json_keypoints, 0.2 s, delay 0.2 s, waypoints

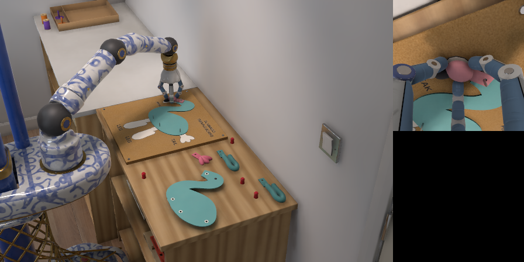R 591 353 30, 1 3 -100, 66 -75 -2, 35, tips 0 -26 147, 22 12 147, -22 12 147. Base. Camera -20 -1472 1151, 31 77 -56, 92 -38 -2
{"arm": {"points": [589.1, 348.7, 150.2, 572.7, 373.2, 30.7, 609.0, 332.2, 29.9], "thumb": [0.0, -25.8, 146.5], "index": [22.1, 11.7, 147.0], "middle": [-22.2, 12.0, 147.0]}, "base": [0.0, 0.0, 0.000]}

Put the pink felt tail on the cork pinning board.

{"arm": {"points": [588.8, 348.0, 150.9, 568.7, 376.7, 31.5, 612.6, 327.3, 30.5], "thumb": [0.0, -31.1, 146.5], "index": [27.6, 15.4, 146.9], "middle": [-27.7, 15.4, 147.0]}, "base": [0.0, 0.3, 0.000]}
